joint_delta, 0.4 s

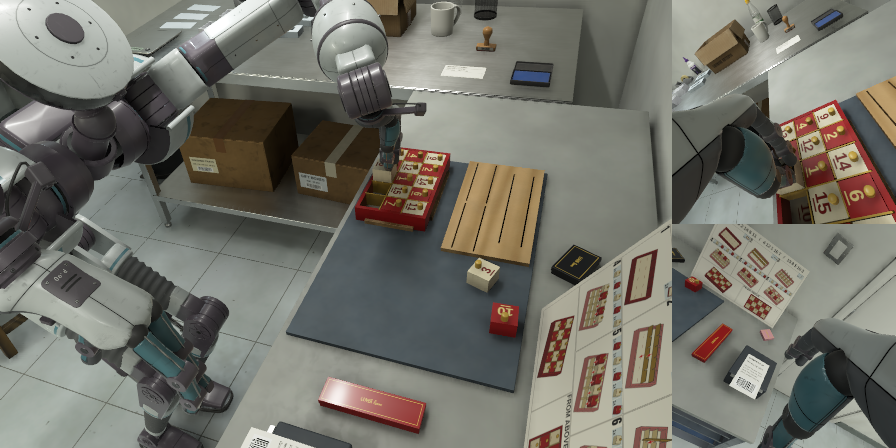R joints 144 81 -67 120 -91 95 -142, 591 -416 283, -1 0 -100, 100 0 -1, 119, tips 21 -14 152, 30 130 154, 6 130 155. L joints 159 48 -116 115 96 -115 161, 647 299 95, 1 0 -100, 19 -98 0, 0, tips 21 -47 153, 33 -67 154, 9 -66 154. Torso joints 267. Base. Camera 957 -644 765, -33 69 -65, 93 36 -9

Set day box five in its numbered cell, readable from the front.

Rt500500500 L492501498503494506505500t501493498i499504499m500503499 B500500500
